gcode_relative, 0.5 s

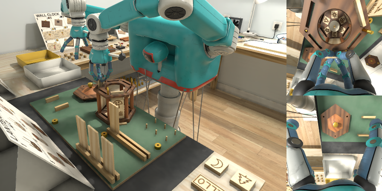R 364 -241 207, -1 0 -100, 72 -69 -1, 126, tips 0 -94 108, 94 0 109, 0 92 111, -94 0 109. L 410 -22 165, 2 -5 -100, 27 96 -4, 5, tips 0 9 121, 10 0 121, 0 -10 122, -9 0 121. Base. Camera 836 662 524, -61 -63 -48, -73 68 2

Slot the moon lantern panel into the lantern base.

T2 G91 G1 X-0.1 Y-0.1 Z-12.5 A0.0 B0.0 C0.0 S0.0
